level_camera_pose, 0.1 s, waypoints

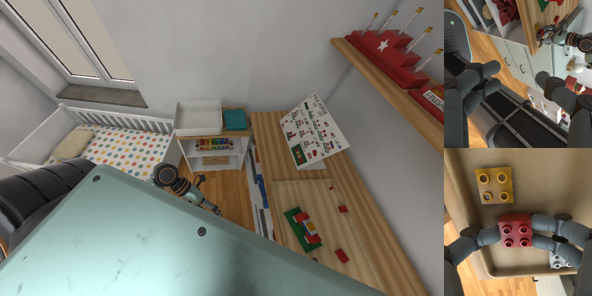R 364 856 -133, -1 100 0, 100 1 -1, 29, tips 0 -25 130, 12 20 131, -12 21 131. L -31 596 98, 63 68 -37, 62 -73 -30, 39, tips 0 29 146, 12 -28 147, -12 -28 147. Base. Camera 868, 0 84 54, 100 0 0
R591714217499600500600501499029t500500500i500500500m500500500 L492649274563568463562427470039t500500500i500500500m500500500 B500500500

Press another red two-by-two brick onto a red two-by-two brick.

R591714217500600501600500498012t500515491i500489493m500489493 Li500500499m500500499 B500500501
